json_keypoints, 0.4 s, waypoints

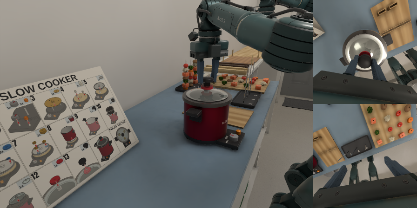R 415 -113 286, 0 0 -100, 0 -100 0, 110. L 410 376 216, 0 0 -100, -52 -86 0, 37. Base. Camera 74 949 399, 66 -64 -38, -71 -70 -4
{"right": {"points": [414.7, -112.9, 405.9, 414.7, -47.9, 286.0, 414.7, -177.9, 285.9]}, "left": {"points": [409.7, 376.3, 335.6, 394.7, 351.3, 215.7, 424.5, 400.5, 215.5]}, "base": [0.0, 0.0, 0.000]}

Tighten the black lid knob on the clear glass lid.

{"right": {"points": [415.0, -112.7, 406.1, 415.0, -47.6, 286.1, 415.0, -177.6, 286.0]}, "left": {"points": [409.9, 375.7, 332.7, 385.7, 374.0, 212.7, 433.3, 379.6, 212.6]}, "base": [-0.2, 0.1, 0.000]}
